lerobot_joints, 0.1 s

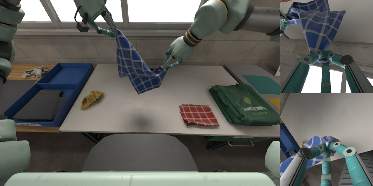R joints 120 43 -103 109 -99 78 23, 525 -136 1166, 34 31 -89, -86 -29 -43, 0, tips 0 -6 148, 10 6 148, -4 3 148. L joints 108 33 -61 96 132 -117 35, 539 109 1305, 45 -35 -82, -20 86 -47, 0, tips 0 5 148, 5 -3 148, -9 -7 149. Torso joints 398. Base. Head 0 49. Camera 105 0 1430, 66 0 -75, 0 -100 0
{"right_j1.pos": 120.3, "right_j2.pos": 43.2, "right_j3.pos": -102.6, "right_j4.pos": 109.1, "right_j5.pos": -99.4, "right_j6.pos": 77.6, "right_j7.pos": 23.1, "right_grip.pos": 0, "right_thumb_x.pos": 0.0, "right_thumb_y.pos": -6.0, "right_thumb_z.pos": 147.9, "right_index_x.pos": 9.6, "right_index_y.pos": 6.2, "right_index_z.pos": 148.3, "right_middle_x.pos": -4.3, "right_middle_y.pos": 2.9, "right_middle_z.pos": 148.4, "left_j1.pos": 107.7, "left_j2.pos": 33.5, "left_j3.pos": -61.2, "left_j4.pos": 96.3, "left_j5.pos": 132.5, "left_j6.pos": -117.3, "left_j7.pos": 34.7, "left_grip.pos": 0, "left_thumb_x.pos": 0.0, "left_thumb_y.pos": 5.2, "left_thumb_z.pos": 148.3, "left_index_x.pos": 5.2, "left_index_y.pos": -3.4, "left_index_z.pos": 148.0, "left_middle_x.pos": -8.6, "left_middle_y.pos": -6.7, "left_middle_z.pos": 148.7, "t1.pos": 397.8, "forward.pos": 0.0, "left.pos": 0.0, "turn_left.pos": 0.0, "pan.pos": 0.0, "tilt.pos": 48.6}

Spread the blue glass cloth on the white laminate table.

{"right_j1.pos": 112.6, "right_j2.pos": 44.1, "right_j3.pos": -100.2, "right_j4.pos": 109.8, "right_j5.pos": -97.9, "right_j6.pos": 69.7, "right_j7.pos": 21.3, "right_grip.pos": 23, "right_thumb_x.pos": 0.0, "right_thumb_y.pos": 18.6, "right_thumb_z.pos": 131.6, "right_index_x.pos": -21.7, "right_index_y.pos": -12.3, "right_index_z.pos": 123.8, "right_middle_x.pos": 26.1, "right_middle_y.pos": -15.2, "right_middle_z.pos": 122.5, "left_j1.pos": 111.0, "left_j2.pos": 31.8, "left_j3.pos": -63.0, "left_j4.pos": 94.8, "left_j5.pos": 132.9, "left_j6.pos": -119.0, "left_j7.pos": 36.1, "left_grip.pos": 20, "left_thumb_x.pos": 0.0, "left_thumb_y.pos": -18.9, "left_thumb_z.pos": 133.4, "left_index_x.pos": -22.0, "left_index_y.pos": 12.8, "left_index_z.pos": 126.0, "left_middle_x.pos": 20.5, "left_middle_y.pos": 12.2, "left_middle_z.pos": 126.9, "t1.pos": 397.8, "forward.pos": 0.0, "left.pos": -0.1, "turn_left.pos": 0.0, "pan.pos": 0.0, "tilt.pos": 48.6}
